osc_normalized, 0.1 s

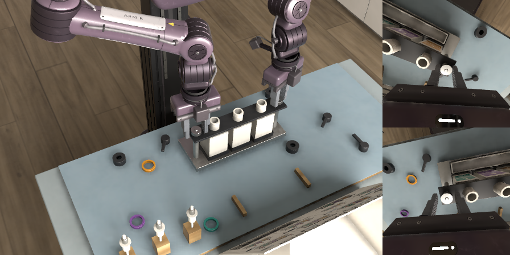R 428 -160 983, 0 0 -100, 9 100 0, 39. L 430 86 986, 0 0 -100, -34 94 0, 26. Base. Camera 1178 -545 1933, -60 30 -74, 45 89 -1

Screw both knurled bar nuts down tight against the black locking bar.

[-0.001, 0.002, 0.003, 0.000, 0.000, 0.000, 0.29, 0.000, 0.000, 0.000, 0.000, 0.000, 0.000, 0.28, 0.000, 0.000, 0.000]
